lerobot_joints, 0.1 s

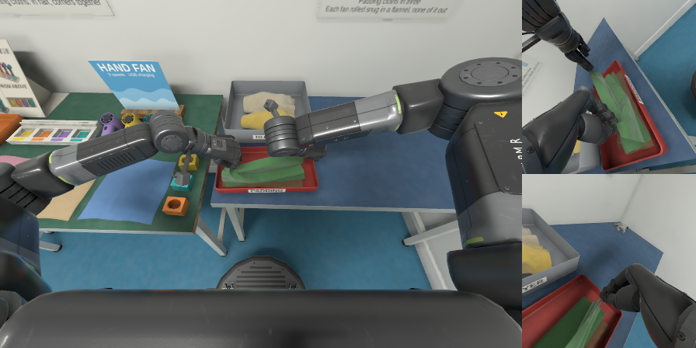R joints 97 22 -111 112 -120 107 -17, 456 -134 916, 26 0 -97, 36 -93 10, 0, tips 15 47 124, 25 48 125, 6 48 125, -11 43 56, -22 42 51. L joints 65 50 -74 117 73 -51 -24, 423 95 896, 25 0 -97, -13 99 -4, 0, tips 15 -39 124, 23 -50 125, 6 -47 125, -10 -43 56, -22 -42 51. Torso joints 295. Base. Head 0 55. Camera 82 1 1373, 54 0 -84, 0 -100 0
{"right_j1.pos": 96.8, "right_j2.pos": 21.8, "right_j3.pos": -110.9, "right_j4.pos": 111.7, "right_j5.pos": -119.6, "right_j6.pos": 106.9, "right_j7.pos": -16.9, "right_grip.pos": 0, "right_thumb_x.pos": 15.1, "right_thumb_y.pos": 46.8, "right_thumb_z.pos": 124.4, "right_index_x.pos": 24.6, "right_index_y.pos": 48.1, "right_index_z.pos": 125.1, "right_middle_x.pos": 6.3, "right_middle_y.pos": 47.8, "right_middle_z.pos": 125.1, "right_ring_x.pos": -10.5, "right_ring_y.pos": 43.1, "right_ring_z.pos": 56.1, "right_little_x.pos": -22.1, "right_little_y.pos": 41.7, "right_little_z.pos": 50.8, "left_j1.pos": 65.0, "left_j2.pos": 50.3, "left_j3.pos": -74.1, "left_j4.pos": 116.8, "left_j5.pos": 73.3, "left_j6.pos": -51.5, "left_j7.pos": -23.9, "left_grip.pos": 0, "left_thumb_x.pos": 15.3, "left_thumb_y.pos": -38.8, "left_thumb_z.pos": 124.1, "left_index_x.pos": 23.5, "left_index_y.pos": -49.5, "left_index_z.pos": 125.3, "left_middle_x.pos": 6.2, "left_middle_y.pos": -47.0, "left_middle_z.pos": 125.4, "left_ring_x.pos": -9.6, "left_ring_y.pos": -42.6, "left_ring_z.pos": 56.1, "left_little_x.pos": -21.7, "left_little_y.pos": -41.8, "left_little_z.pos": 51.3, "t1.pos": 295.4, "forward.pos": 0.0, "left.pos": 0.0, "turn_left.pos": 0.0, "pan.pos": 0.1, "tilt.pos": 55.0}

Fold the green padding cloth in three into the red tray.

{"right_j1.pos": 98.0, "right_j2.pos": 21.3, "right_j3.pos": -112.5, "right_j4.pos": 115.2, "right_j5.pos": -118.9, "right_j6.pos": 107.7, "right_j7.pos": -10.9, "right_grip.pos": 0, "right_thumb_x.pos": 20.0, "right_thumb_y.pos": 82.0, "right_thumb_z.pos": 105.2, "right_index_x.pos": 17.6, "right_index_y.pos": 30.8, "right_index_z.pos": 116.2, "right_middle_x.pos": 3.8, "right_middle_y.pos": 31.8, "right_middle_z.pos": 115.2, "right_ring_x.pos": -10.7, "right_ring_y.pos": 43.4, "right_ring_z.pos": 56.0, "right_little_x.pos": -21.5, "right_little_y.pos": 41.1, "right_little_z.pos": 51.5, "left_j1.pos": 63.9, "left_j2.pos": 52.0, "left_j3.pos": -74.1, "left_j4.pos": 120.9, "left_j5.pos": 68.7, "left_j6.pos": -50.5, "left_j7.pos": -21.0, "left_grip.pos": 0, "left_thumb_x.pos": 19.8, "left_thumb_y.pos": -72.5, "left_thumb_z.pos": 105.8, "left_index_x.pos": 18.5, "left_index_y.pos": -32.5, "left_index_z.pos": 116.7, "left_middle_x.pos": 3.6, "left_middle_y.pos": -29.9, "left_middle_z.pos": 113.9, "left_ring_x.pos": -9.7, "left_ring_y.pos": -42.8, "left_ring_z.pos": 55.9, "left_little_x.pos": -21.1, "left_little_y.pos": -41.1, "left_little_z.pos": 51.8, "t1.pos": 295.7, "forward.pos": 0.0, "left.pos": -0.2, "turn_left.pos": 0.0, "pan.pos": 0.0, "tilt.pos": 54.8}
